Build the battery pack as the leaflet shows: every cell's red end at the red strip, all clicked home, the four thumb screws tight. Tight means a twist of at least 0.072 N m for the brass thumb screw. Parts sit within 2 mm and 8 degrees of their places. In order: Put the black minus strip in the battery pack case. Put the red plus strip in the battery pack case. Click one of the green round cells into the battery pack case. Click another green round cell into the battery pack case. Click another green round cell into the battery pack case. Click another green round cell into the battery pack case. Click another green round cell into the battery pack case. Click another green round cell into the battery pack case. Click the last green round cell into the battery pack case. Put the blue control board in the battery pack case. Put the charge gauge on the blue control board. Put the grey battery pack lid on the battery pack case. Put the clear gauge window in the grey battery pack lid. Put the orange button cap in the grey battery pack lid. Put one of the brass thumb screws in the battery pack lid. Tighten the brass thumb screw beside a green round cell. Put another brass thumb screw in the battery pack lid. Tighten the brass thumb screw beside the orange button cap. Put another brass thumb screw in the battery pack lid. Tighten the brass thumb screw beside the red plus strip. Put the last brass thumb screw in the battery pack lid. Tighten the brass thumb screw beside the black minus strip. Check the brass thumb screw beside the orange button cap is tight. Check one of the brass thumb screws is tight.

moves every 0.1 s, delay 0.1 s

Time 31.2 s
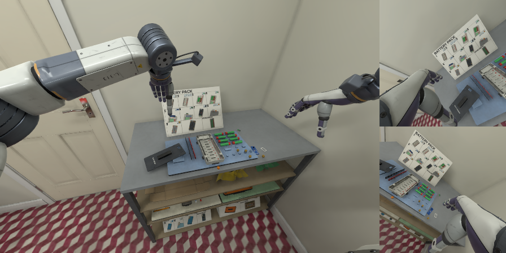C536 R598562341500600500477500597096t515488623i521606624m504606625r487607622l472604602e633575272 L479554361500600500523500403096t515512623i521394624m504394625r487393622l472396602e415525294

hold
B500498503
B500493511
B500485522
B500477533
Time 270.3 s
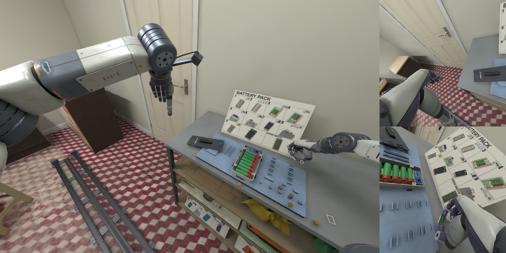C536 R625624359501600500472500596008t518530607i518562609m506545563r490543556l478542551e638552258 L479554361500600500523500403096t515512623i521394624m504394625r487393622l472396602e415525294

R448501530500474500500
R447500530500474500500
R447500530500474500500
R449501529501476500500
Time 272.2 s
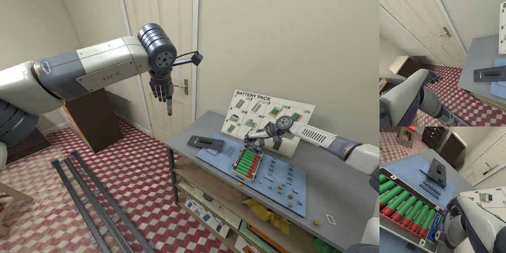C536 R587630380501600501420500560008t518530607i518562609m506545563r490543556l478542551e626567290 L479554361500600500523500403096t515512623i521394624m504394625r487393622l472396602e415525294

R500507499
R500506499
R500504500
R500503500
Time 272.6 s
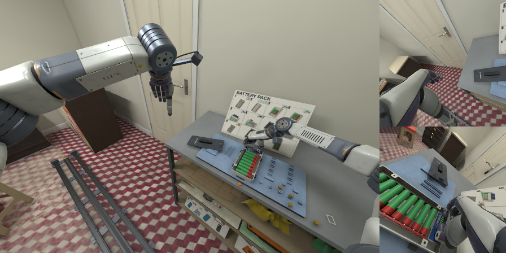C536 R587632380500600500420500560008t518530607i518562609m506545563r490543556l478542551e625567290 L479554361500600500523500403096t515512623i521394624m504394625r487393622l472396602e415525294

hold
R500502500
hold
hold
R500501500t500503498i500496498
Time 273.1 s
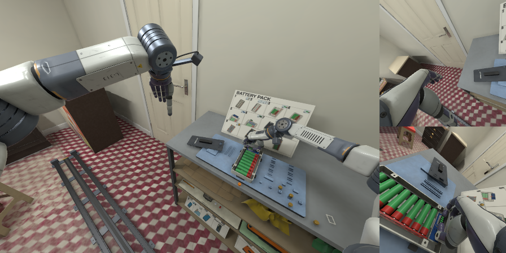C536 R587633380500600500420500560008t518530607i518562609m506545563r490543556l478542551e625568291 L479554361500600500523500403096t515512623i521394624m504394625r487393622l472396602e415525294

R500500500t499500500i500499500
Rt500498500i500502500
Rt500495502i500504500
R500499500t500495500i500505500
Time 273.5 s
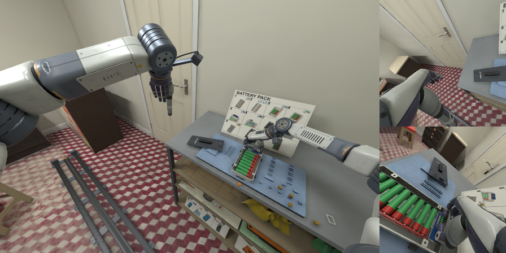C536 R587632380500600500420500560013t518527608i518564609m506545563r490543556l478542551e625568290 L479554361500600500523500403096t515512623i521394624m504394625r487393622l472396602e415525294

R500497500t500498499
R500494500
R500491501i500502499m500499504r500498504l500498502
R500487500i499501499m500499507r500499503l500499503
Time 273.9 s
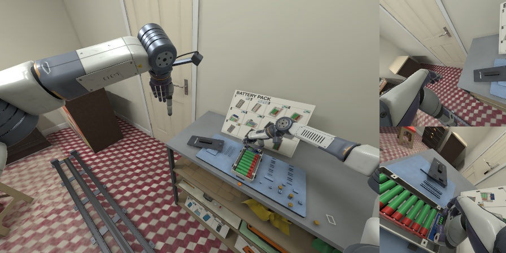C536 R587630380500600500420500560015t518525607i518568608m506544565r490542558l478541552e626567290 L479554361500600500523500403096t515512623i521394624m504394625r487393622l472396602e415525294

R500485500t499501500m500498507r500498507l501498505
R500487500m500500506l500499503
R500491500m500500504r500500504
R500495500r500500502l500500502
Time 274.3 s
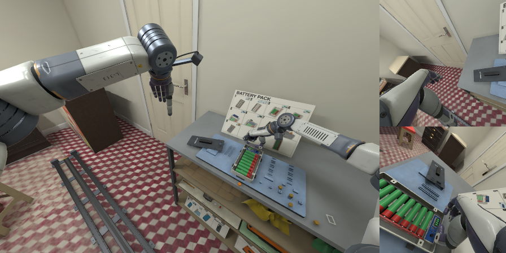C536 R587626380500600500420500560014t517526607i517568608m506543573r490541563l478540556e626566290 L479554361500600500523500403096t515512623i521394624m504394625r487393622l472396602e415525294

Rm500500502r500500502
R500499500
Rr500500501l501500502
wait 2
Rl500499501
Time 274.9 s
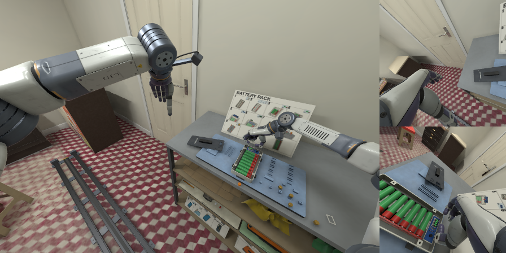C536 R587625380500600500420500560014t517526607i517568608m506543574r490541566l479539560e626566290 L479554361500600500523500403096t515512623i521394624m504394625r487393622l472396602e415525294

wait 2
R501500500499500499500
R502501499
R502502499498500498500
R504504497497500497500
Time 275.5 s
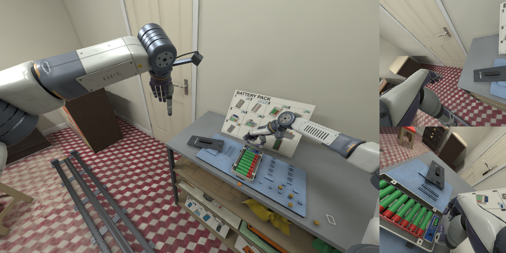C536 R588625380502600499420502560014t517526607i517568608m506543574r490541566l479539560e626566290 L479554361500600500523500403096t515512623i521394624m504394625r487393622l472396602e415525294

R505505496496500495500
R507507495495500493500
R508507494495500492500
R509507494494500492500
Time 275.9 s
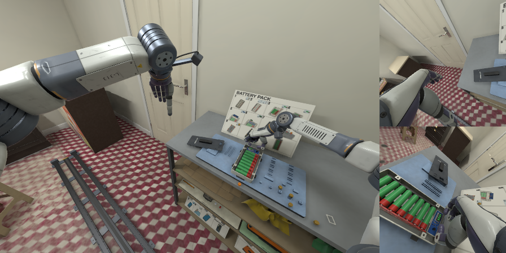C536 R591628378510599493421512560014t517526607i517568608m506543574r490541566l479539560e625565291 L479554361500600500523500403096t515512623i521394624m504394625r487393622l472396602e415525294

R507507495495499493500
R505507497
R502506498499500498500
R501505499
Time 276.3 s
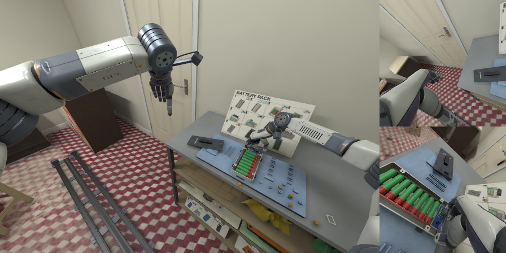C536 R593630376516598488422520559014t517526607i517568608m506543574r490541566l479539560e625566292 L479554361500600500523500403096t515512623i521394624m504394625r487393622l472396602e415525294

R500503500
R500502500
R500502500
hold
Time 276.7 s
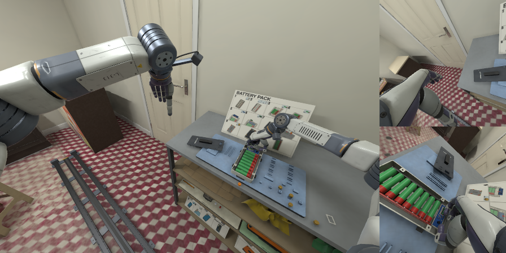C536 R593631376516598488422520559014t517526607i517568608m506543574r490541566l479539560e625566292 L479554361500600500523500403096t515512623i521394624m504394625r487393622l472396602e415525294

hold
hold
Ri500499500
hold
hold
R500502500
hold
Ri500500501
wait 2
R500501499
hold
R501502499
R501502500
hold
R500503500i499501501
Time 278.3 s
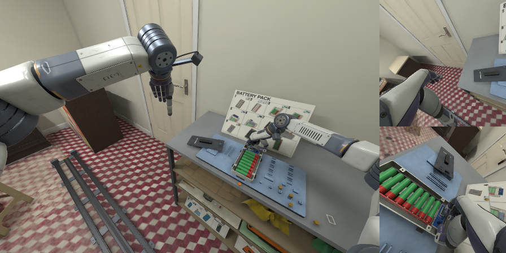C536 R593631376516598488422520559013t517527607i517567607m506543574r490541566l479539560e625566292 L479554361500600500523500403096t515512623i521394624m504394625r487393622l472396602e415525294

R500502500
R500501500
R501498500
R501495500
R500492500i500501501
R499490500i500500499
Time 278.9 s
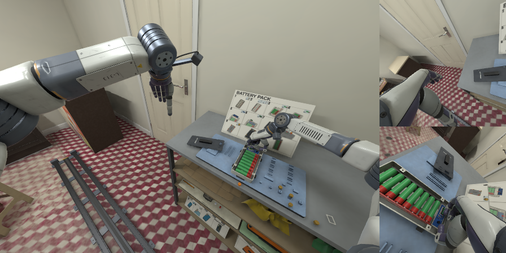C536 R593629376516598488422520559014t517527607i517568609m506543574r490541566l479539560e625566292 L479554361500600500523500403096t515512623i521394624m504394625r487393622l472396602e415525294

R500492500
hold
R500499500
hold
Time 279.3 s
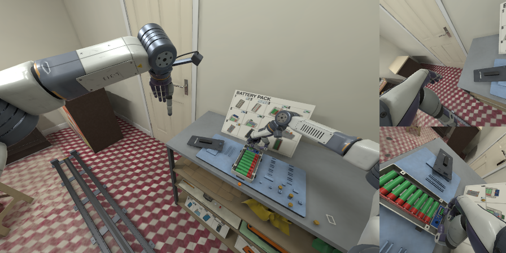C536 R593627376517598488422520559014t517526607i517568608m506543574r490541566l479539560e625565292 L479554361500600500523500403096t515512623i521394624m504394625r487393622l472396602e415525294

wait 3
R500499500
R500498500
R500495500
R500494500
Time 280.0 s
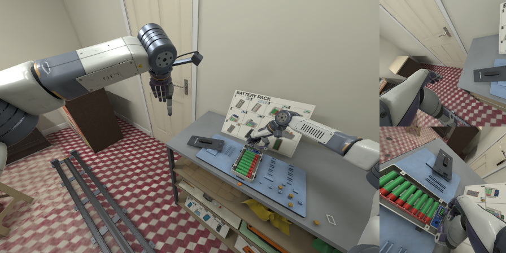C536 R593627376516598488422520559014t517526607i517568608m506543574r490541566l479539560e625565292 L479554361500600500523500403096t515512623i521394624m504394625r487393622l472396602e415525294

R500494500
hold
R500498500
hold
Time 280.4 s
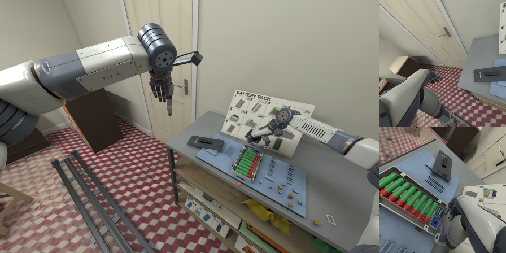C536 R593625376516598488422520559014t517526607i517568608m506543574r490541566l479539560e625565291 L479554361500600500523500403096t515512623i521394624m504394625r487393622l472396602e415525294

hold
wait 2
Rt501498504i500504506m500500504
Rt501488513i498515515m499504521
Rt502475517i504529517m498527543
